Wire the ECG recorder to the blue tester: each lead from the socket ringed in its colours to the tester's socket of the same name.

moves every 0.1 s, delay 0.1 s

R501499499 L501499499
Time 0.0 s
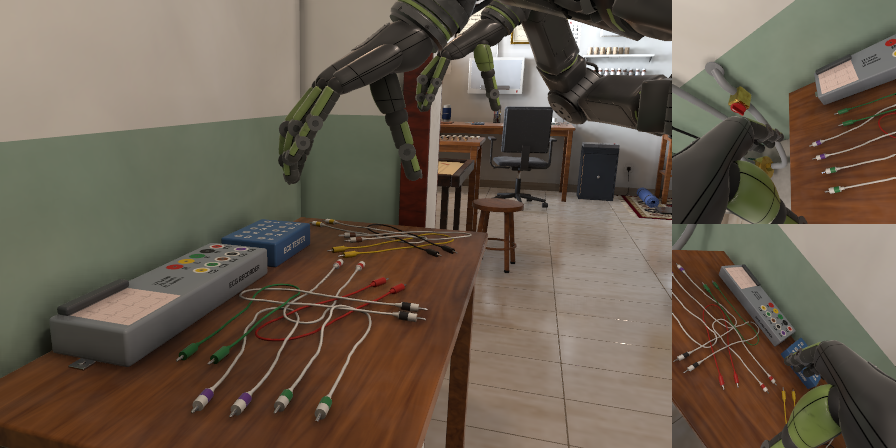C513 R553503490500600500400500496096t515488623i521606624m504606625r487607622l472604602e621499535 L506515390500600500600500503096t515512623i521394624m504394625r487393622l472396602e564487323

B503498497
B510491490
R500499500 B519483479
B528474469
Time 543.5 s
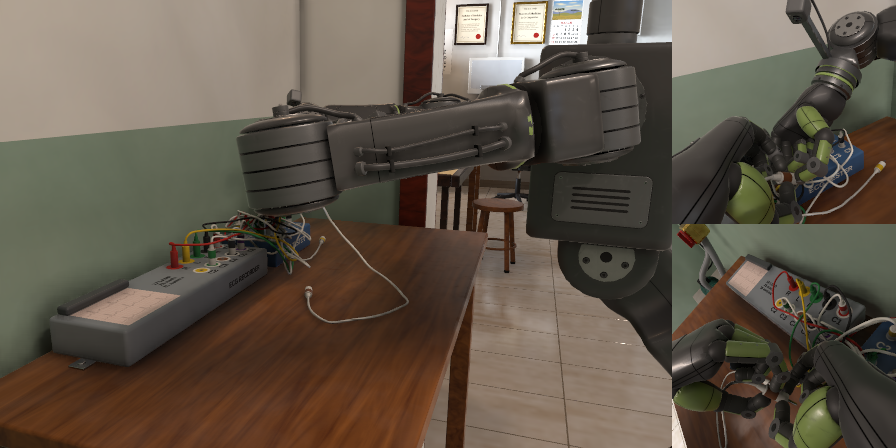C513 R490548500552550431416546470001t518535606i519556608m507545562r490543555l478542551e559512560 L488544501497579561581538455005t517471606i519445608m507457574r490460566l478461560e491514385

Li501505499
Lt500495499i500503498r500500499
Lt501488496i501509494m500500497r500500497l501500498
Lt502482492i503515489
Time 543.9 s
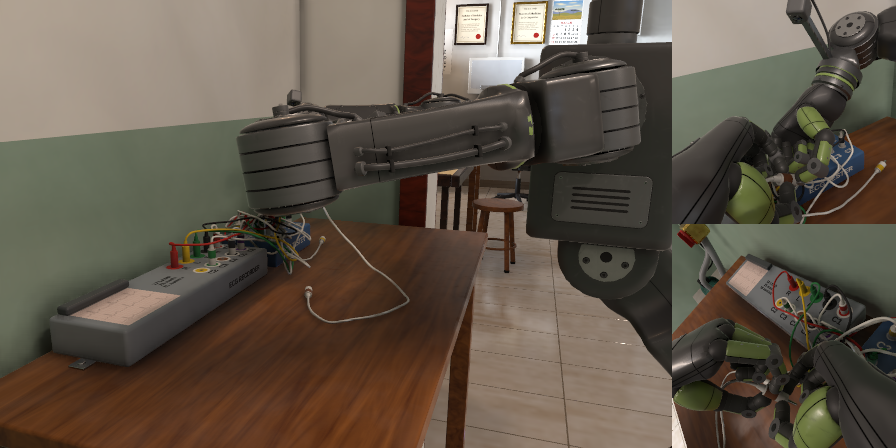C513 R490548500552550431416546470001t518535606i519556608m507545562r490543555l478542551e559512560 L488544501496579561581538455003t517470607i519447609m507457574r490460566l478461560e491514385

Lt502481490i502518487m500500497r500500497l501500497
L501499500t502481489m500500497r500500497
Ri502491494 Lt503480488i503521484m500500497r500500497l501500498
Lt503479487i505522483m500500497r500500497l500500498
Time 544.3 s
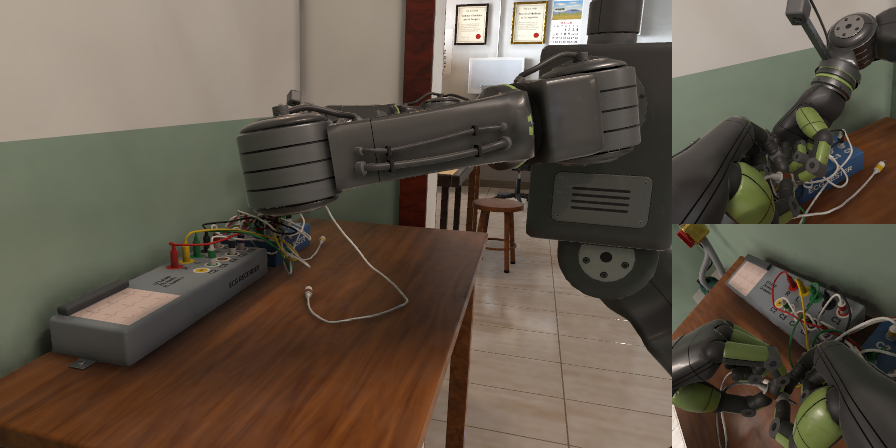C513 R490548500552550431416546471001t518535605i518557608m507545562r490543555l478542551e559512560 L488543501497579561581538455001t517467607i519445610m507456571r490460562l479461556e491514385

L500500500i505522482m500500497r500500497l500500498
Lm500500497l500500498
L501501501m500500497r500499497l500499498
hold
hold
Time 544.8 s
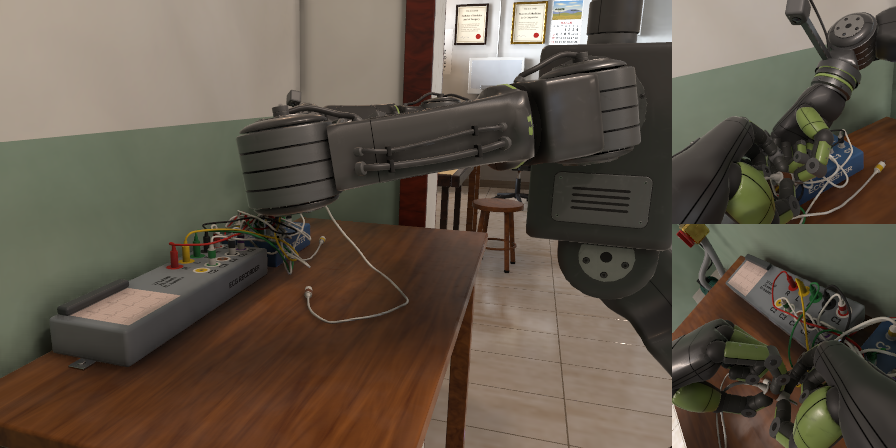C513 R490548500552550431416546470000t517536605i518557608m507545562r490543555l478542551e559512560 L488544501496579561581538455002t518467607i519445610m507455568r490459558l479460553e491514386

Lm500500497r500499499l500499498
hold
R501499500
Rt501506498 Lm500500497r499499499
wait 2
Rt501505499i502492495
Rt501502499i501496498
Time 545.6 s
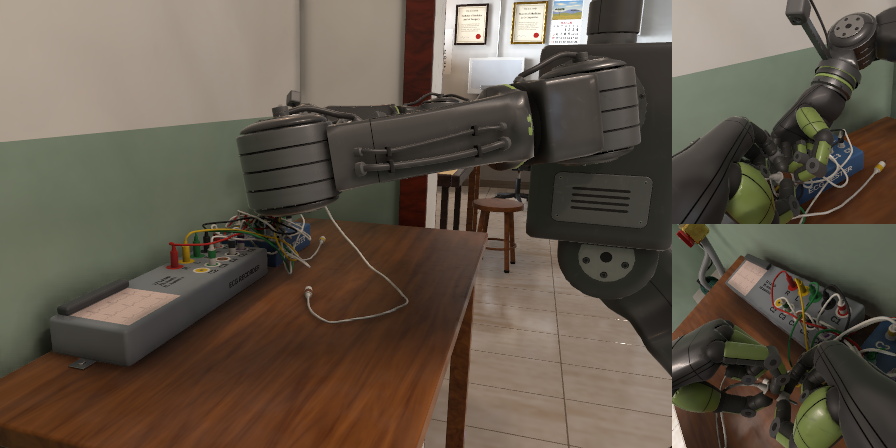C513 R490548500552550431416546470000t517536605i518557608m507545562r490543555l478542551e559512560 L488544501496579561581538455002t518467607i519445610m507455565r490458556l478459551e491514386

Rt500499500i500501500
Rt500497501i499503500
Rt500495501i499504499
Rt500491502i499509499m500499504r500498504l500499503 L501499500t502482489i505520485m500500498r500499499l500499500
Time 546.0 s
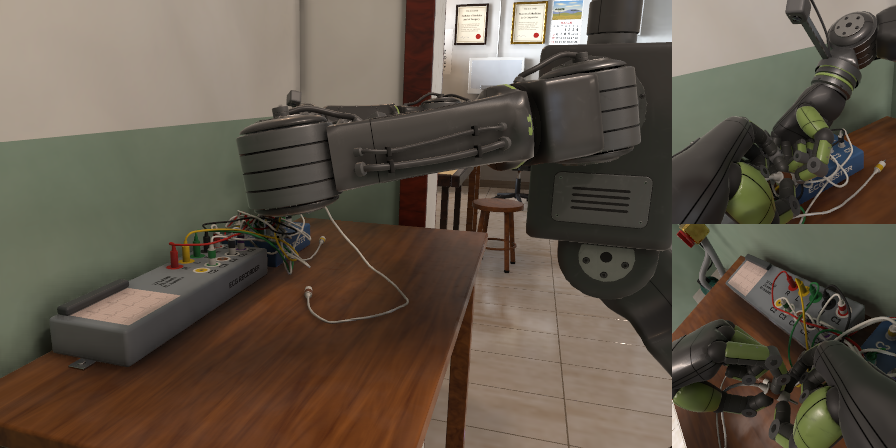C513 R490548500552550431416546470004t517533606i518560609m507545562r490543555l478542551e559512560 L488544501496579561581538455002t518467607i519445610m507455564r490458556l478459551e491515386

Rt500495500m500498507 Lt501486492i504516489m500500497l500499499
Ri500504500m500498508r500498507l501498506 Lt500490494i503513491
Rm500500506r500500504l501499504 Lm500500499
Ri500499500m499501505r500500504l500500503 Ll501500500
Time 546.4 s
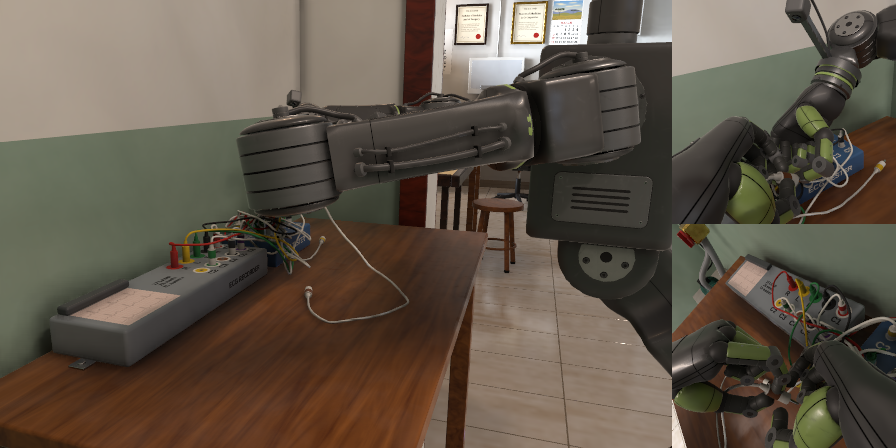C513 R490548500552550431416546470013t517527606i518567608m507543570r490541561l478540555e559512560 L488544501497579561581538455002t518467607i518445610m507455562r490457555l478458550e491515386

Rl500500502
R500498501m500500502r500500502
R499497503r500500502
R497494510501500500500l501500501
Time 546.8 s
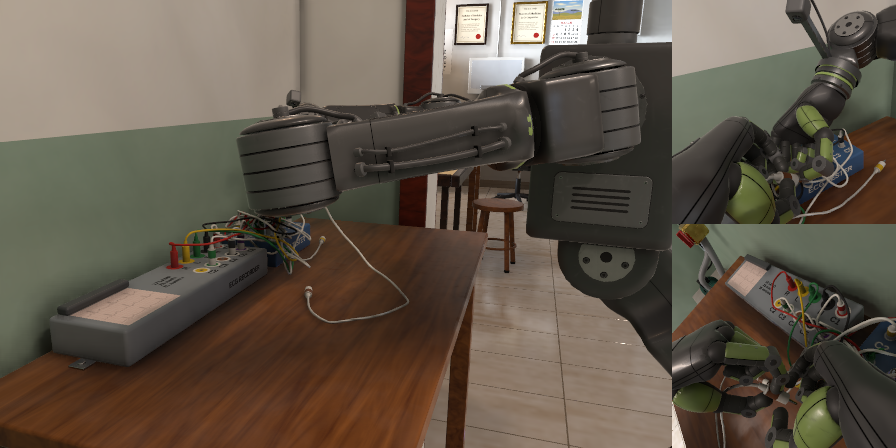C513 R490548500552550431416546471013t517527606i517567608m506543574r490541564l478540558e559512560 L488544501497579561581538455002t518467607i518445610m507455562r490457555l478458550e491515386

R497491517502501501500r500499501
R506488524506502504500r500499501 L498497504497501501500
R519485530512503507500 L494496510493502502500
R533483533517504510500 L488493520488504503500
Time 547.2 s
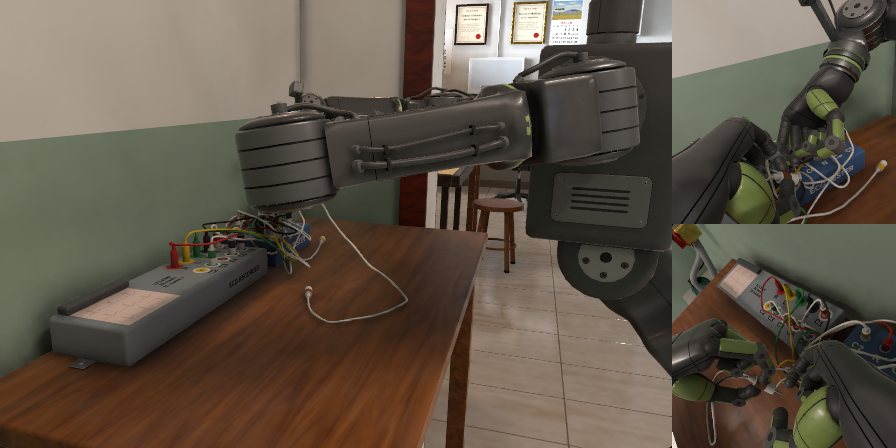C513 R490544509549557434414545475013t517527606i517567608m506543574r490540566l479540559e561510562 L487544502496581559580537453002t518467607i518445610m507455562r490457555l478458550e491514387

R544482532521505512500l500499501 L482491528483505504500
R552482531523505513500e561471530 L477490536479506506500t500488493i503514490l500501501
R556481531525506514500 L473491542475507507500t501486492i504516489e503456564
R558482530525506514500 L471494544475507506500t501484491i504518487
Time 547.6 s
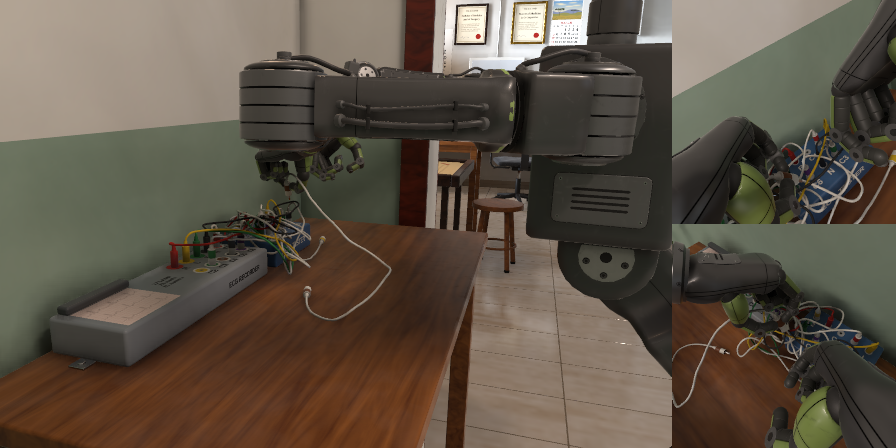C513 R509538524531583453406533495013t517527606i517567608m506543574r490540566l479539560e584499576 L478542515494593535573528438002t518467607i519445610m507455562r490457555l478458550e488501402

R557482529525506514500 L471498543478506506500t501482489i504519485
R553484527524505512500 L473508538481506505500t501480487i505522483
R548485525522505511500 L475514534484505505500t502479486i506522482
R539489519518504509500 L480519526488503504500i505522482
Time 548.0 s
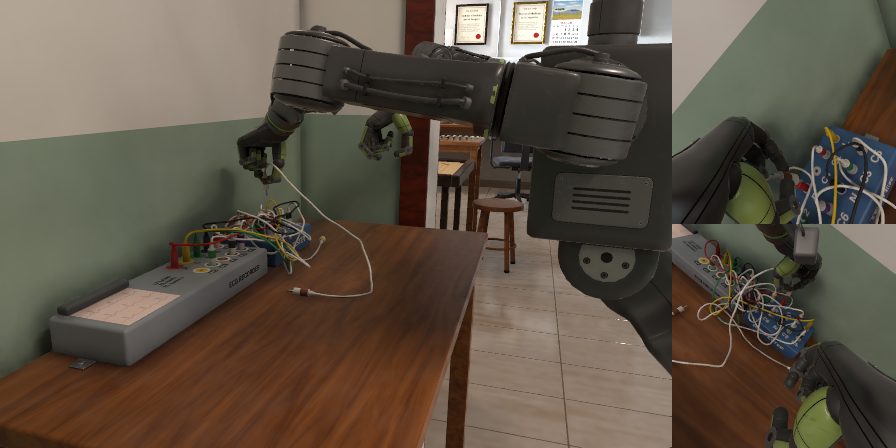C513 R531532538509598484401511512013t517527606i517567608m506543574r490540566l479539560e613494581 L466543532489599504565511425002t518467607i519446610m507455562r490457555l478459551e494492431

R527492513513502506500 L487523518492502503500e520525537
R515495506507501502500 L492524509496501502500e512528523
L496524502e506523509
R501499499501500500500 L499519498500500501500t501480488i505521484
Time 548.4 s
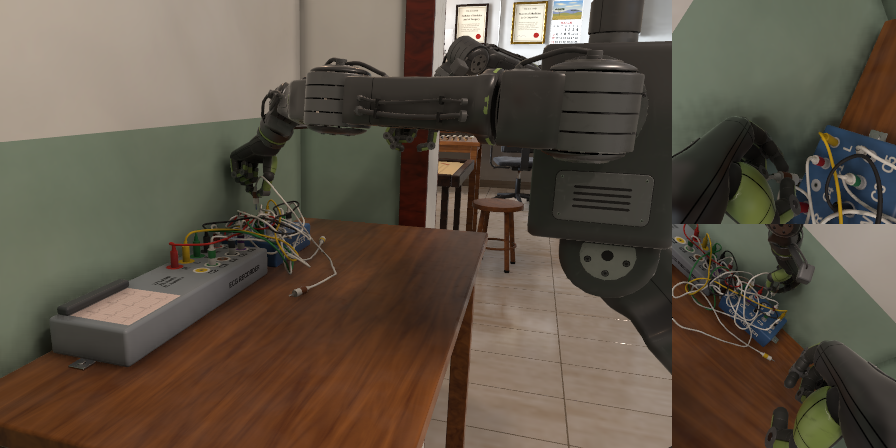C513 R541529544500600500401500517013t517527606i517567608m506543574r490540566l479539560e629496580 L461552539486599494563504422002t519467607i519445610m507455562r490457555l478459551e503501448

L501512498t501485491i504518487l500499499
L501505498t500489494i503514491m500500499
hold
Ll501500500
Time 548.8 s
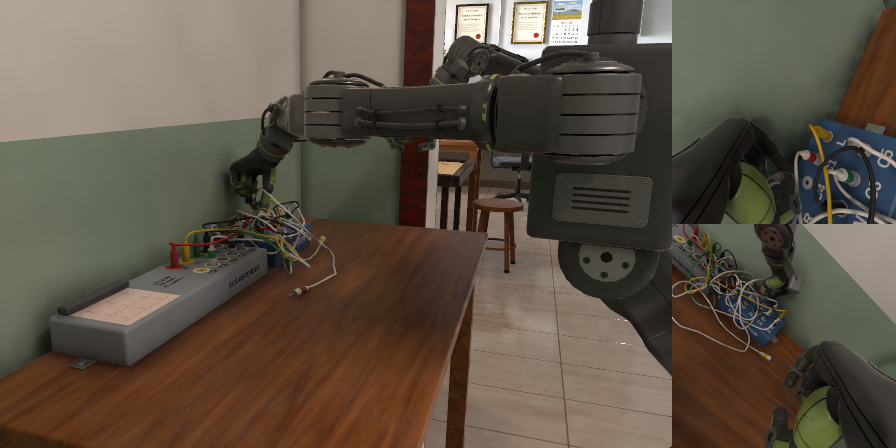C513 R541529544499600500401499517013t517527606i517567608m506543574r490540566l479539560e629497580 L461557539485599494562505422002t519467608i518445610m507455562r490457555l477458550e503505448

R500499498 Lm500501500
hold
hold
hold
R500499497 L500498498
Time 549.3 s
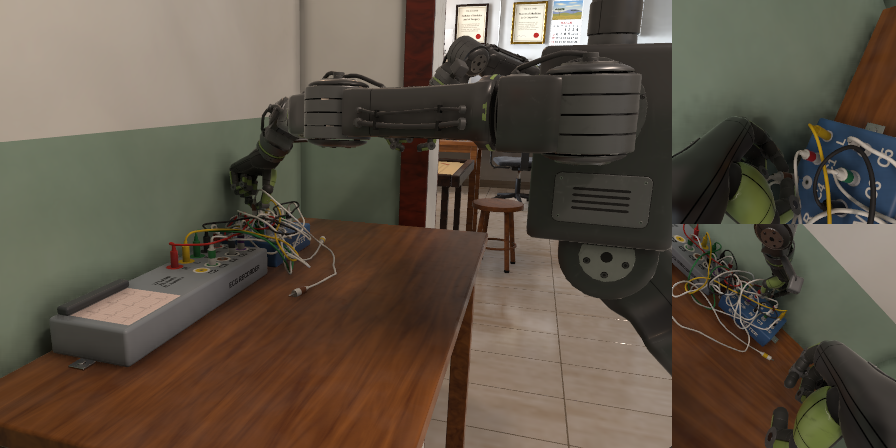C513 R541529544500600500401500517013t517527606i517567608m506543574r490540566l479539560e629497580 L461557539485599494562505422002t518467608i518446610m507455563r490457555l478458550e503505448

L500498497
hold
hold
hold
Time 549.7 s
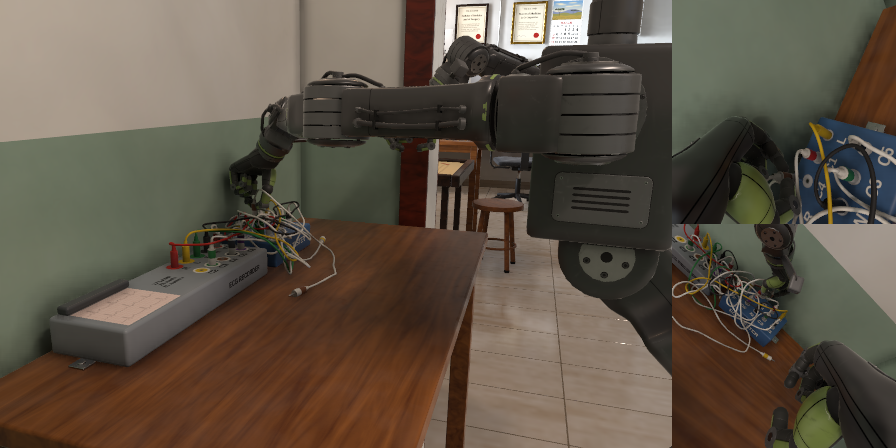C513 R541529544500600500401500517013t517527606i517567608m506543574r490540566l479539560e629497580 L461557538485599494562505422002t518467608i518446610m507455563r490457555l478458550e502505447

L500501500499500500500
L499503501497500499500
L499506501496500499500
L499507500496500500500
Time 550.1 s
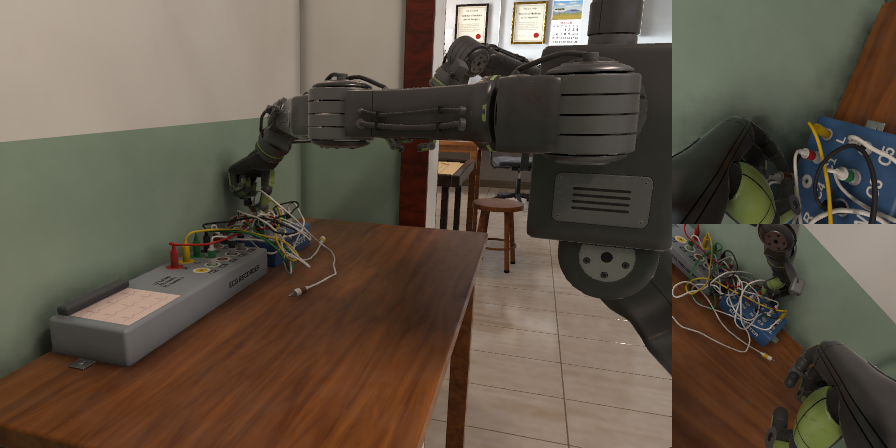C513 R541529544500600500401500517013t517527606i517567608m506543574r490540566l479539560e629497580 L460558539486599491563502422002t518467608i518446610m507455563r490457555l478458550e504505450

L500506500498500500500
L500505499
L501504498
L500504498
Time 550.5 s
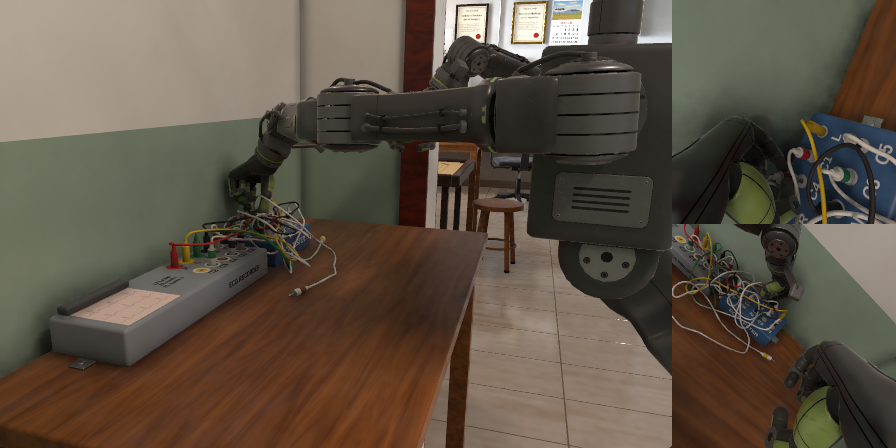C513 R541529544500600500401500517013t517527606i517567608m506543574r490540566l479539560e629497580 L460561539486598489562500422002t518467608i518445610m507455563r490457555l478458550e507507453

Lt500488493i503515490l500500501
Lt501486492i504516488
Lt501484491i504518487
Lt501482489i504520485
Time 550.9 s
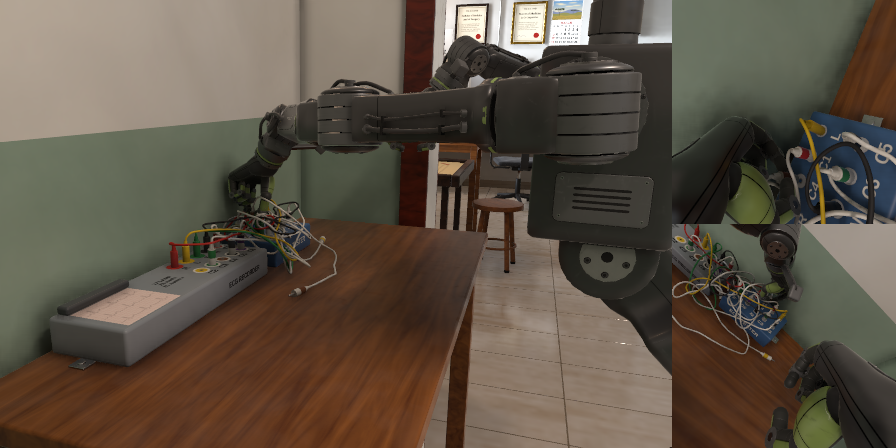C513 R541529544500600500401500517013t517527606i517567608m506543574r490540566l479539560e629497580 L460562539486598489562500422002t518467607i518445610m507455563r490457555l478458551e507508453

Lt501479487i505522483
L501504498t502478486i506523481
L501507498
L501509498
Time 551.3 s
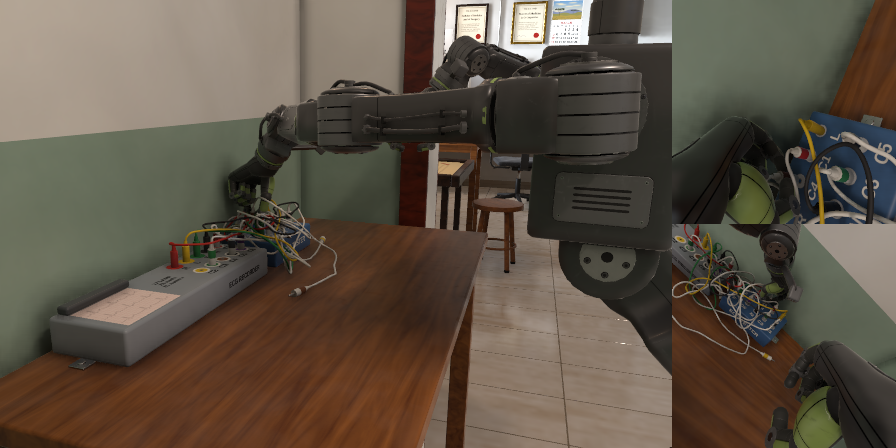C513 R541529544500600500401500517013t517527606i517567608m506543574r490540566l479539560e628497580 L460562539486598489562500422002t518467607i518445610m507455563r490457555l478458551e507508453

L501509498
L500511498
L500513498
L501515498
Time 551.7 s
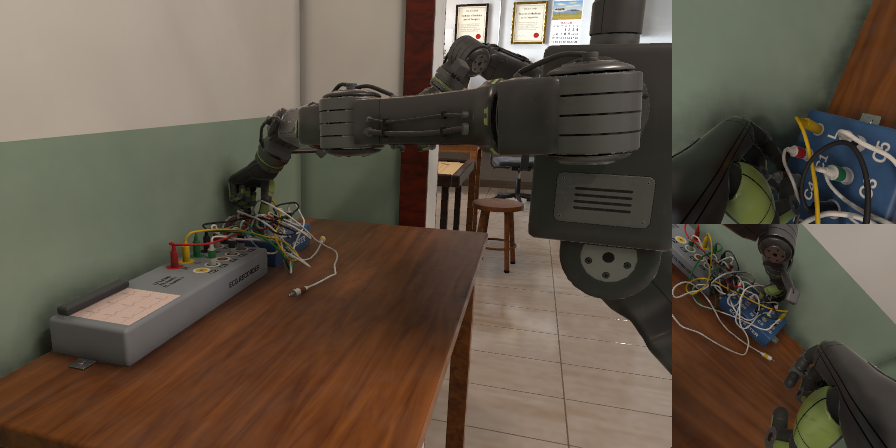C513 R541529544500600500401500517013t517527606i517567608m506543574r490540566l479539560e628497580 L460564539486598489563500422002t518467607i518445610m507455562r490457555l478458551e507509454

L501514498
L501516498
L500518498
hold
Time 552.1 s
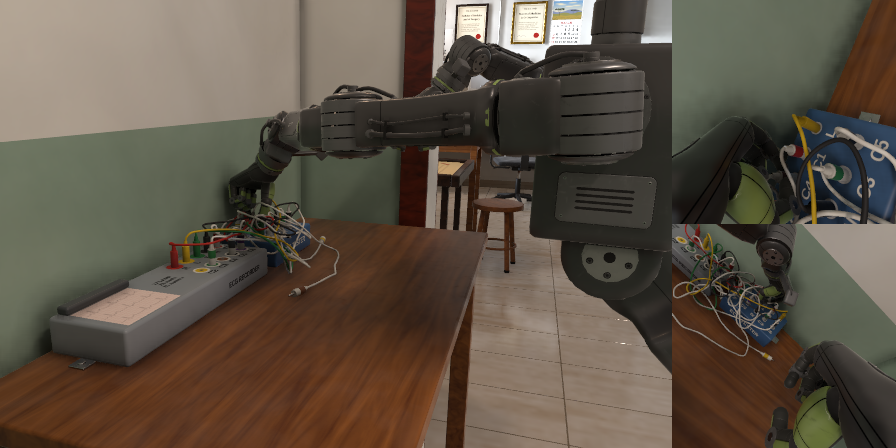C513 R541529543499600500401499517013t517527606i517567608m506543574r490540566l479539560e628497580 L460565539485598490563501422002t518467607i518445610m507455562r490457555l478458551e507510454

hold
hold
hold
hold
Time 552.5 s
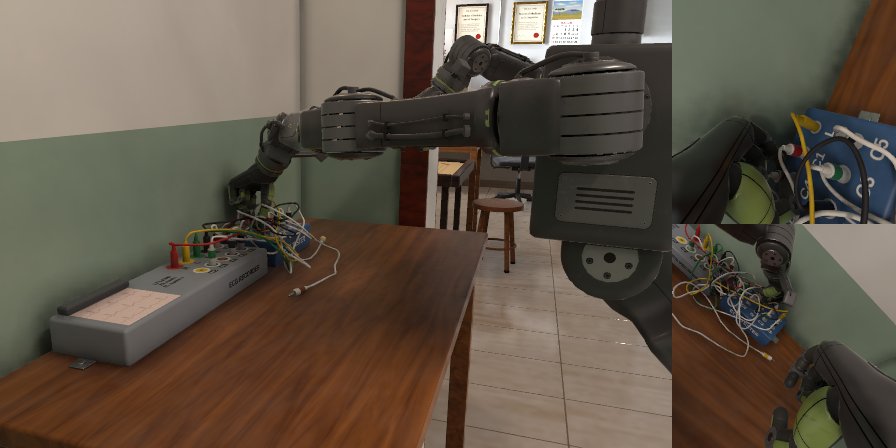C513 R541529543499600500401499517013t517527606i517567608m506543574r490540566l479539560e629497580 L460565539485598490563501422002t518467607i518445610m507455561r490457555l478458551e508510454

hold
L499500500t502479487i505521484m500500501
L500500499t501486493i503514490m500500503r500501502l501501501
L501501499499500500500t499502500i500494499m500500507r500502506l501502505
Lt496517502i497480501m500500509r500501506
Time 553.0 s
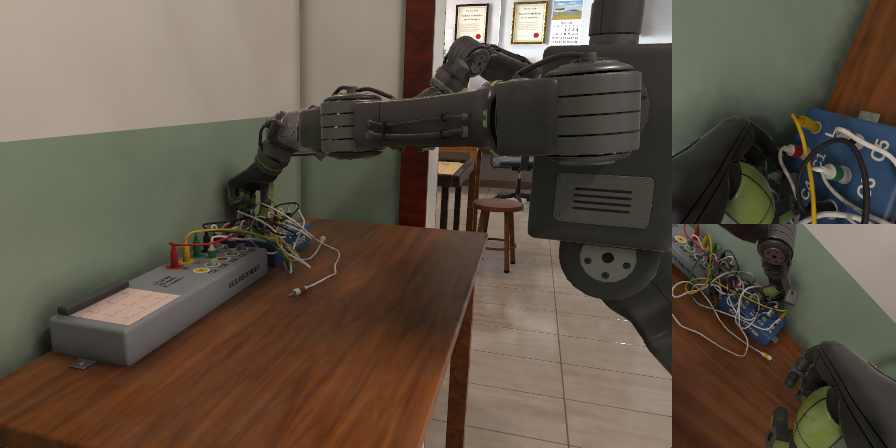C513 R541529544500600500401500517013t517527606i517567608m506543574r490540566l479539560e629497580 L460565539486598488563500422002t518467608i519445610m507455562r490457556l478458551e507510454

L501500499500500500500t496520502i496474501m500500507r500502508l501502507
Lt498519501i497479501m500500508r500501505
Lt499514499i499491499m500500508r500501503
L502498497t499511499i500498500m500501506r500500501
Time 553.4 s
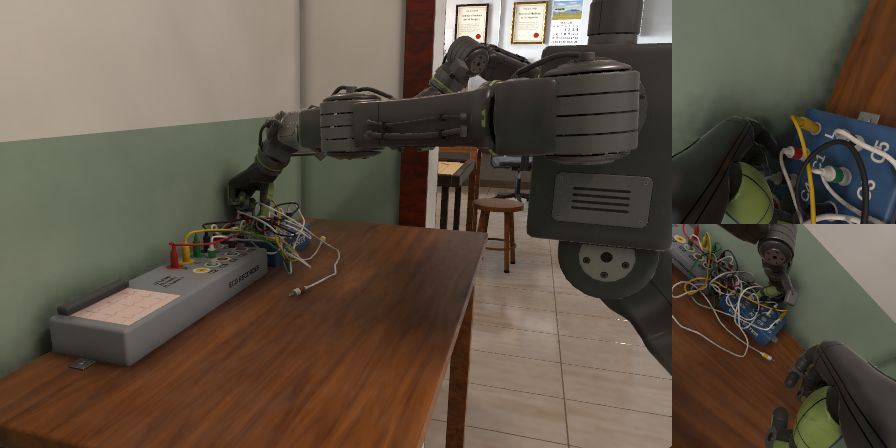C513 R541529544500600500401500517013t517527606i517567608m506543574r490540566l479539560e629497580 L460565540486598488563499422029t515482609i515421611m506456571r490460565l479461559e508510454

L503497497t499510499m500501501r500500501
L503495498
L503493498t500508500m500500498
L503492498t499507500
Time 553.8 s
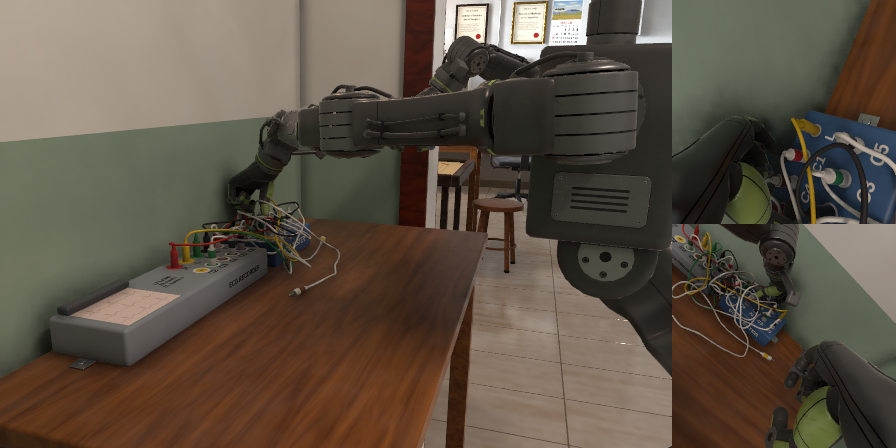C513 R541529544500600500401500517013t517527606i517567608m506543574r490540566l479539560e629496580 L460564540487598488563499422035t515488609i515419611m507457576r490460566l479461559e508509454

L503490498
L504487499t498506500
L504486499t499505500
L504486500
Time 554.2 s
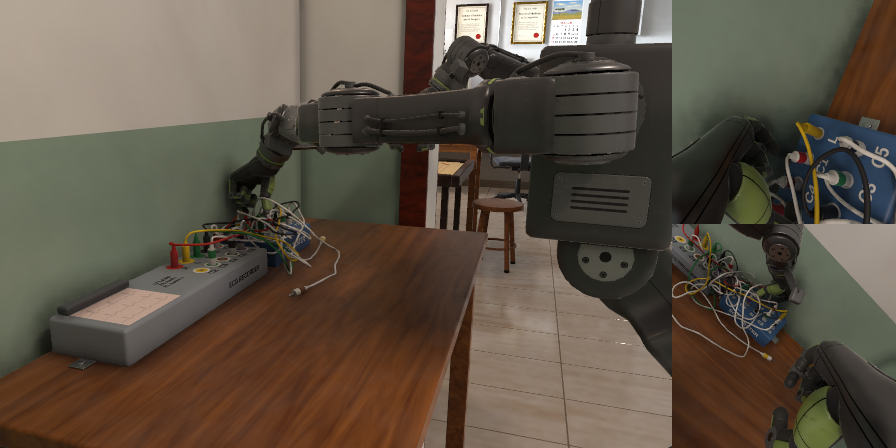C513 R541529544500600500401500517013t517527606i517567608m506543574r490540566l479539560e629497580 L460561540486598488563499422036t515489609i515419611m507456575r490460566l479461559e507508454

L505485500
L505484501t500502499
L505482502t500496500
L507480503t501495500
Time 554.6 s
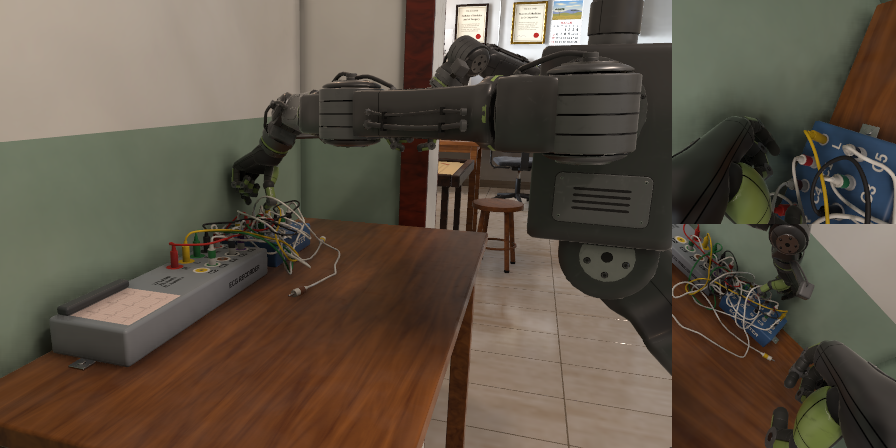C513 R541529544500600500401500517013t517527606i517567608m506543574r490540566l479539560e629497580 L462556541486598488563499422040t515493609i515419611m507456575r490460566l479461559e508505454

L509478503t501495500
L509478503
L508480502t500499500
L507482501
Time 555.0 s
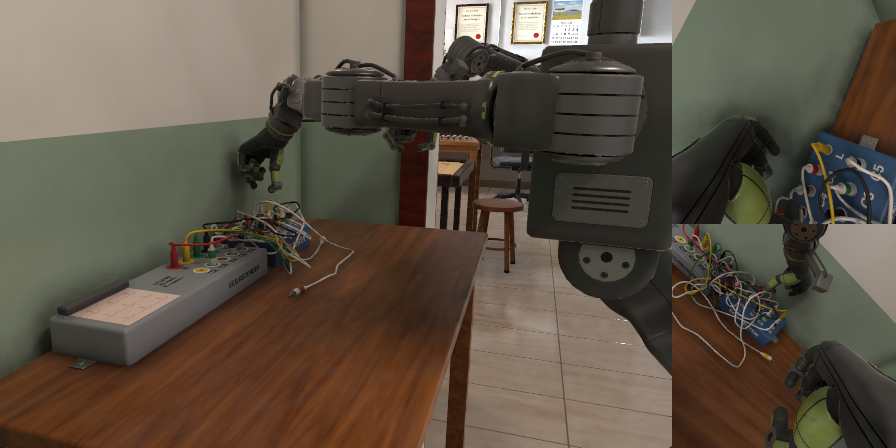C513 R541529544500600500401500517013t517527606i517567608m506543574r490540566l479539560e629497580 L465547543486598488562499422034t516487609i515419611m507456575r490460566l479461559e509501455

L505487501
L503492500
L502495499
hold
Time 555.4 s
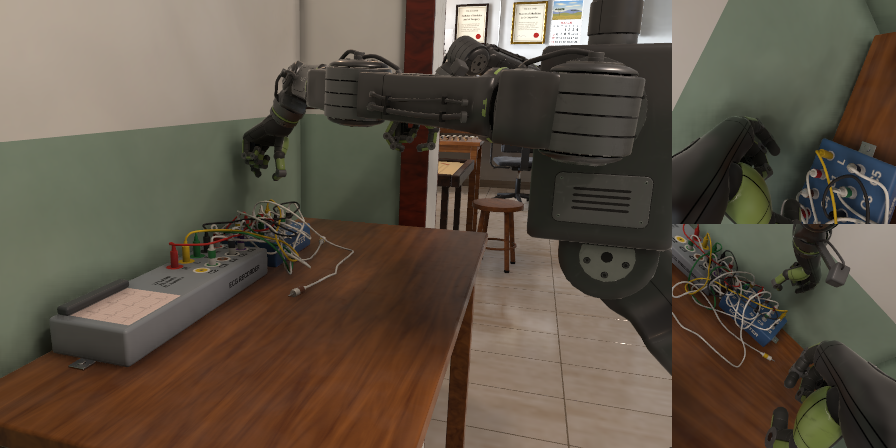C513 R541529544500600500401500517013t517527606i517567608m506543574r490540566l479539560e628497580 L467542544486598488563499422034t515487609i515419611m507456575r490460566l479461559e509498456

hold
hold
R498497499498500502500 L503501492501499499500t502487497i502512497
R495495500495501505500 L505503484502498499500e483496480
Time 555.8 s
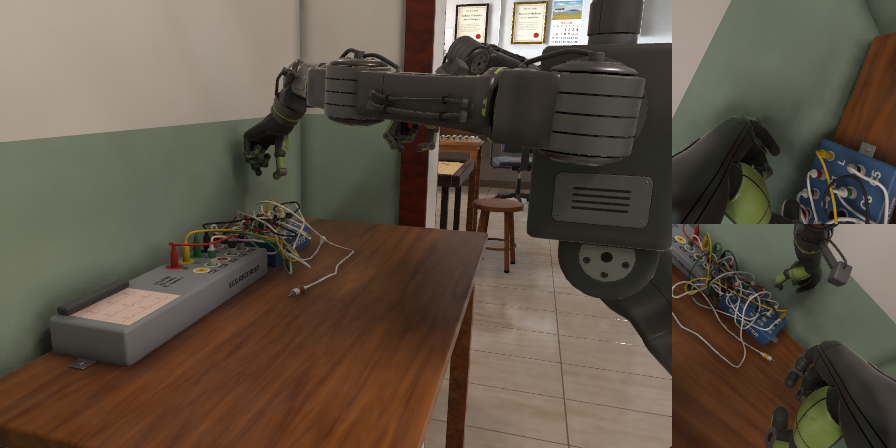C513 R541529544499600500401499517013t517527606i517567608m506543574r490540566l479539560e628497580 L468542544486598488563499422033t515486609i515420610m507456575r490460566l479461559e509498456

R491493502491502510500 L507505470502496498500e474496465
R487490503487502515500 L512507459503494497500t500500499i500505499e470500455
R483488503484502519500 L516507449504493496500i500503500e470502446
R481489504482502521500 L518508442504492495500t500502500e475501444
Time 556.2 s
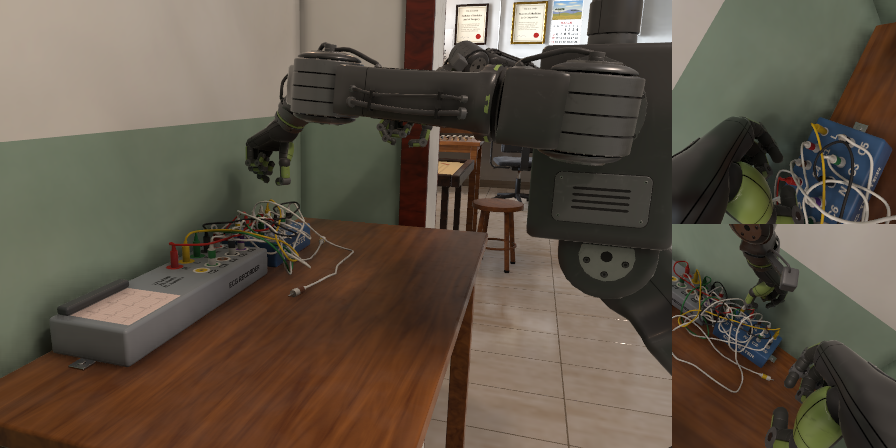C513 R535526545482597484403486520013t517527606i517567608m506543574r490540566l479539560e634499579 L472545530490599492568501426016t517476606i517432607m507456575r490460566l479461559e499497442

R482489504482503521500e520509493 L519507438504491494500t500497500e480502441
R484490504483503519500 L519505437504491494500t500497500e485502440
R488492502487502514500 L519506438505492495500t500497499i500503499m500500499r500500499
R492496501492501509500 L518514439505492495500t500499500i500501500r500501500
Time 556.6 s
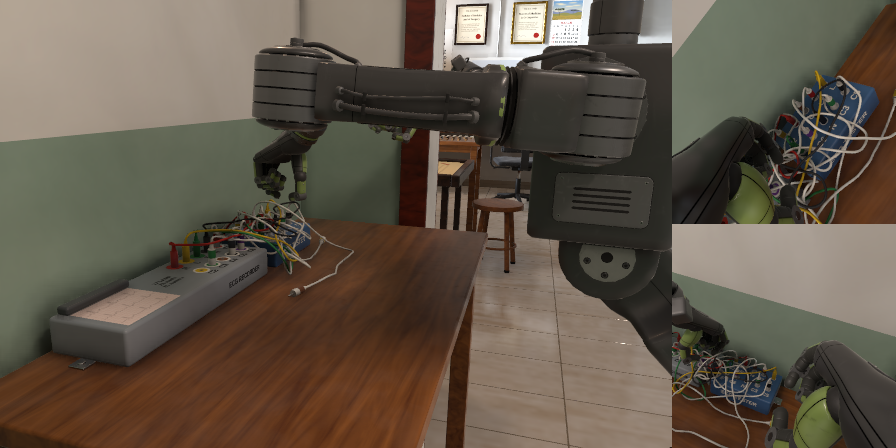C513 R526521546456581462411466530013t517527606i517567608m506543574r490540566l479539560e642502576 L480548505497600498576501436014t517474606i517433608m507456575r490460566l479461559e490497416

R496497500496500505500 L517520442504492496500t500499500i500499500r500500501
L516526446504492496500r500500501
L515531455503493497500i500499500m500500501
L512533464502495497500
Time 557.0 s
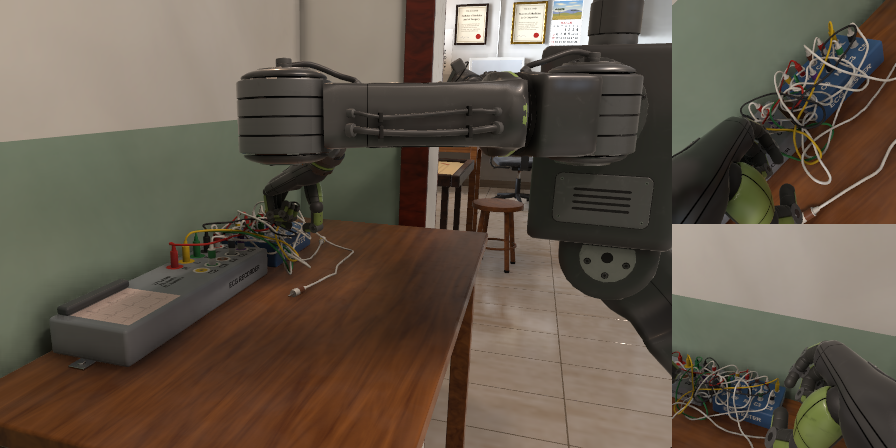C513 R524520546451576458413462532013t517527606i517567608m506543574r490540566l479539560e643502576 L487558481503600505584501445013t517473606i517433608m507456574r490460566l479461559e489504391

L507530476501497498500e506515479
L504526487e504512490
L502520494e502510497
L501513498500500500500e501507500
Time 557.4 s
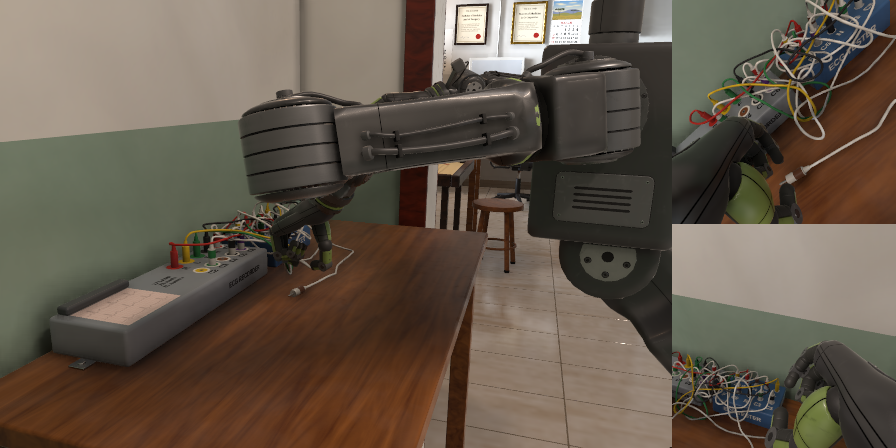C513 R525520546451576458413462532013t517527606i517567608m506543574r490540566l479539560e643502576 L490570473505600507586500448013t517473606i517433608m507457575r490460566l479461559e492511381

L500506499e500503500
hold
hold
hold
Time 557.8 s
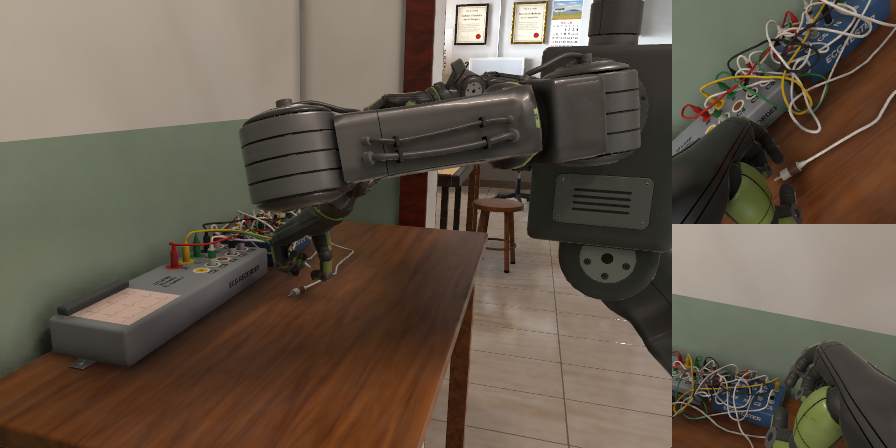C513 R525521546451576458413462532013t517527606i517567608m506543574r490540566l479539560e643503576 L490573473505600507586500448013t517473606i517433608m507456575r490460566l479461559e492513381

hold
hold
hold
R499499499 L500499500
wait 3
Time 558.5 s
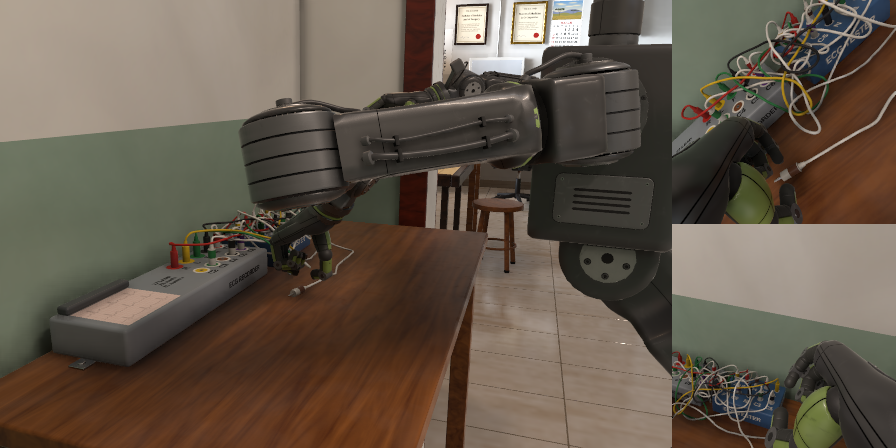C513 R524521546451576458413462532013t517527606i517567608m506543574r490540566l479539560e643502576 L490573473505600507586500448013t517473606i517433608m507457575r490460566l479461559e492513382

L498502498
L494505498501499500500
L491509497
L489510497500499500500
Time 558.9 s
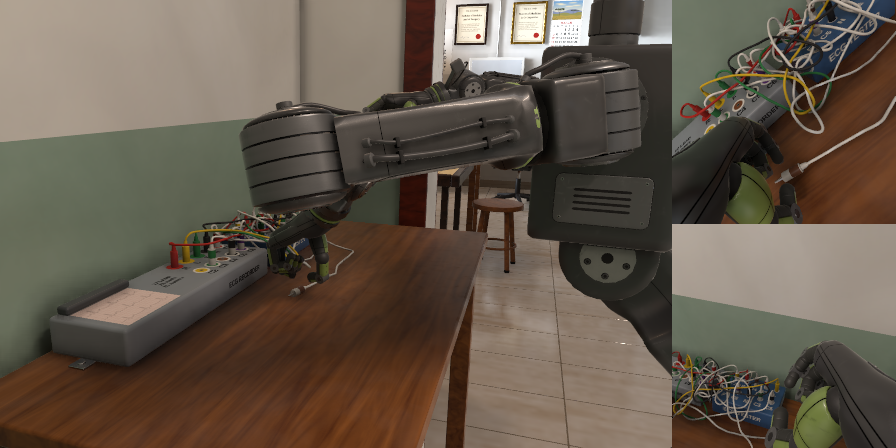C513 R524521546451576458413462532013t517527606i517567608m506543574r490540566l479539560e643502576 L488574473505600508586500449013t517473606i517433608m507456575r490460566l479461559e492513381

L491511497
L495512498
L498510498
L500506499501499500500
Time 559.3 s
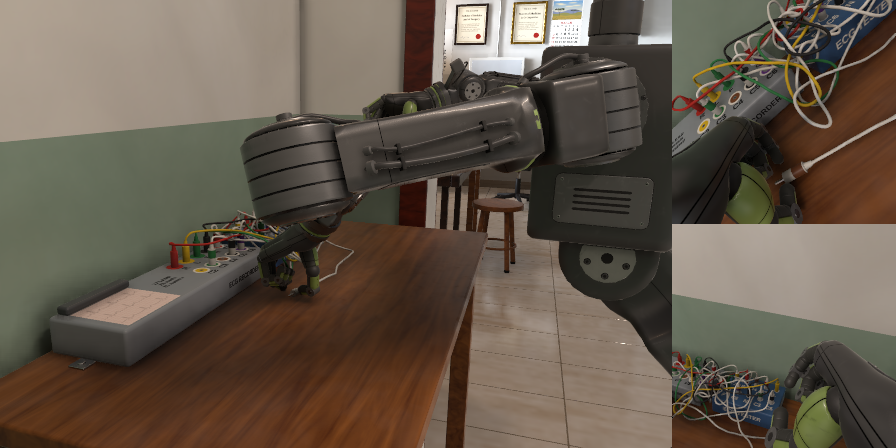C513 R524521546451576458413462532013t517527606i517567608m506543574r490540566l479539560e643503576 L485580472505600507586500450013t517473606i517433608m507456575r490460566l479461559e493516380

hold
L500500499
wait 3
L501500499
L501501499
hold
